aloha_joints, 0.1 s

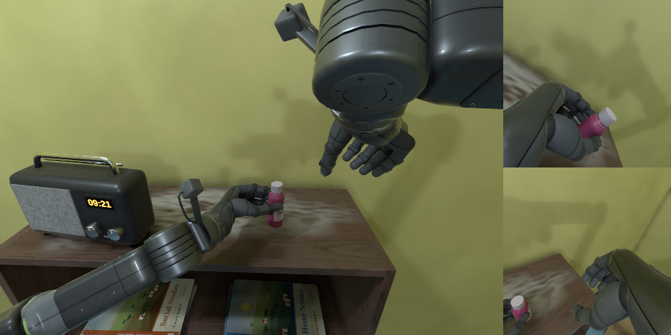R joints 144 28 -101 109 87 -102 135, 449 -114 216, 44 16 -88, 55 -82 12, 36, tips 15 21 124, 21 72 125, 4 72 126, -13 73 121, -27 75 110. L joints 62 35 -59 113 15 -39 136, 548 -21 84, 28 -95 -11, -96 -28 -4, 28, tips 15 -23 125, 21 -66 126, 4 -66 125, -12 -64 122, -28 -62 109. Torso joints 292. Camera 106 4 366, 90 4 -42, 4 -100 0
[1.084, 0.609, -1.032, 1.971, 0.264, -0.674, 2.370, 0.29, 0.015, -0.023, 0.125, 0.021, -0.066, 0.126, 0.004, -0.066, 0.125, -0.012, -0.064, 0.122, -0.028, -0.062, 0.109, 2.509, 0.485, -1.758, 1.899, 1.521, -1.778, 2.352, 0.38, 0.015, 0.021, 0.124, 0.021, 0.072, 0.125, 0.004, 0.072, 0.126, -0.013, 0.073, 0.121, -0.027, 0.075, 0.110, 0.292]

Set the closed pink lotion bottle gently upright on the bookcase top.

[1.075, 0.610, -1.036, 1.972, 0.282, -0.682, 2.379, 0.13, 0.016, -0.042, 0.120, 0.020, -0.053, 0.122, 0.004, -0.062, 0.123, -0.012, -0.061, 0.121, -0.028, -0.063, 0.109, 2.538, 0.560, -1.743, 1.992, 1.527, -1.787, 2.388, 0.37, 0.015, 0.021, 0.124, 0.021, 0.072, 0.125, 0.004, 0.073, 0.126, -0.013, 0.072, 0.121, -0.027, 0.075, 0.110, 0.292]
